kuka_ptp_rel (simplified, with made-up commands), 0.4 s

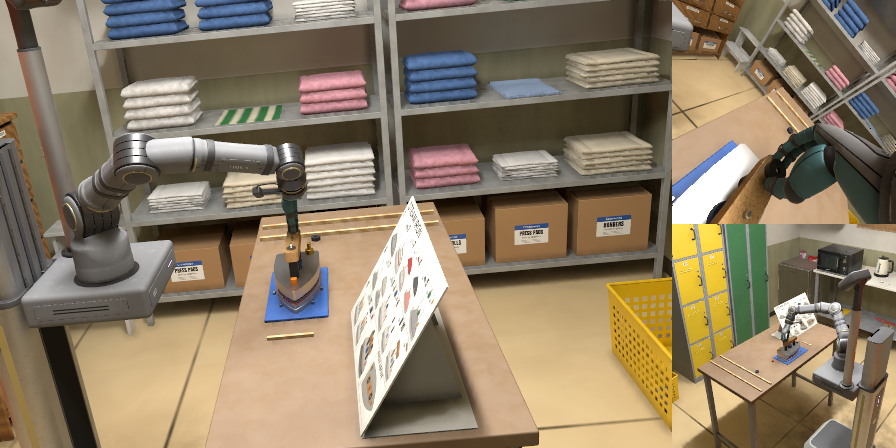R joints 48 53 66 84 -12 66 -83, 506 54 154, 0 -1 -100, -4 100 -1, 19, tips 13 22 104, 21 54 105, 6 55 105. Torso joints 577. Base. Camera 641 -1437 728, -2 93 -36, 100 -1 -9

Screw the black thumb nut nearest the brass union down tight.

PTP_REL {A1 -0.72, A2 -25.22, A3 -8.94, A4 21.74, A5 9.89, A6 -32.77, A7 38.40}
GRIP(4.3)
